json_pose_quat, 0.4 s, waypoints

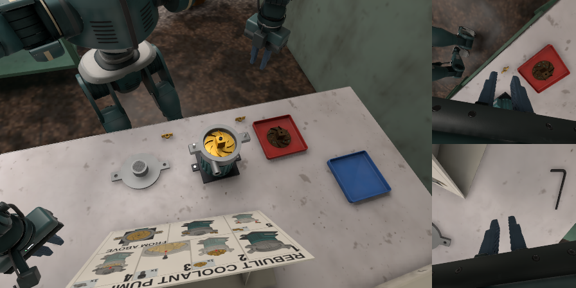R 501 -426 106, 0 0 -100, 24 -97 0, 17. L 408 269 216, 0 0 -100, 97 23 0, 24. Base. Camera 756 -215 705, -35 36 -86, 62 78 7
{"right": {"position": [0.501, -0.426, 0.106], "rotation": [0.002, -0.993, -0.119, 0.001], "gripper": 0.017}, "left": {"position": [0.408, 0.269, 0.216], "rotation": [0.003, -0.622, -0.783, 0.000], "gripper": 0.024}, "base": [0.000, 0.000, 0.000]}

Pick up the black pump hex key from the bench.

{"right": {"position": [0.521, -0.520, 0.073], "rotation": [0.001, -0.999, -0.040, 0.002]}, "left": {"position": [0.409, 0.269, 0.216]}}
